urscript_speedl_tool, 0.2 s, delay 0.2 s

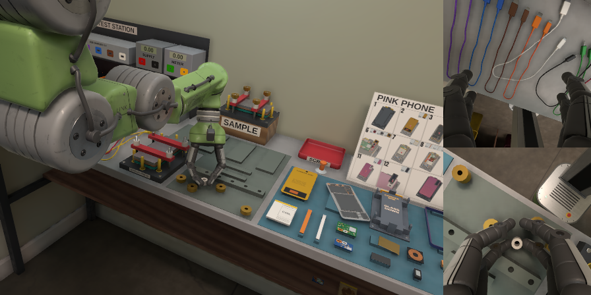R 11 471 710, 5 93 -37, -99 0 -13, 5, tips 18 -9 147, 18 11 147, -18 15 148, -18 -16 148. L -528 352 1073, 0 100 0, 100 0 -5, 126, tips 18 74 147, 18 -74 147, -18 -74 147, -18 74 147. Base. Camera 498, 5 46 88, 99 -11 0

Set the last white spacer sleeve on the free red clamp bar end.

speedl(in_tool([-0.087, 0.138, -0.243, 0.02, 0.01, -0.04]), a=5) # right
rq_move(255) # right
set_thumb([0.000, 0.004, -0.009]) # right
set_index([0.000, -0.017, -0.014]) # right
set_middle([0.000, -0.040, -0.013]) # right
set_ring([0.000, 0.040, -0.013]) # right
speedl(in_tool([0.000, 0.000, 0.000, 0.00, 0.00, 0.00]), a=5) # left
rq_move(0) # left
set_thumb([0.000, 0.000, 0.000]) # left
set_index([0.000, 0.000, 0.000]) # left
set_middle([0.000, 0.000, 0.000]) # left
set_ring([0.000, 0.000, 0.000]) # left
set_base([0.000, 0.000, 0.00])
